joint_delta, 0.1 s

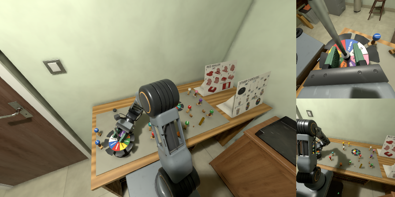R joints -8 25 121 53 83 29, 339 187 129, -53 73 -43, 80 59 0, 40. Torso joints 489. Base. Camera 18 136 674, 70 -27 -66, -37 -93 0

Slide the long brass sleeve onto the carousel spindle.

R506499497495505501500 B500500500
